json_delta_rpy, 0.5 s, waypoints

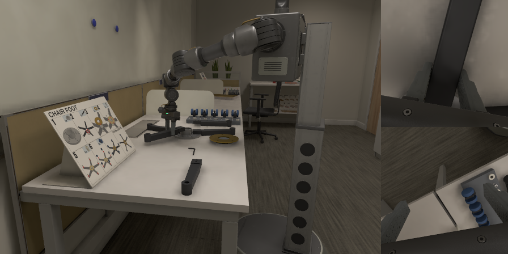R 260 -607 309, 0 0 -100, 0 100 0, 110. L 590 90 45, 2 6 -100, 93 -38 0, 37. Base. Camera -135 1366 429, 41 -88 -24, -90 -43 0

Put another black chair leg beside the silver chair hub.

{"right": {"position": {"x": -1.3, "y": -0.7, "z": -0.1}, "rotation": {"roll": 0.0, "pitch": -0.1, "yaw": 0.0}}, "left": {"position": {"x": -0.7, "y": -0.2, "z": -5.5}, "rotation": {"roll": 1.5, "pitch": -0.8, "yaw": 0.0}, "grip": 0.25}, "base": {"forward": -0.1, "left": 0.0, "turn_left": 0.0}}
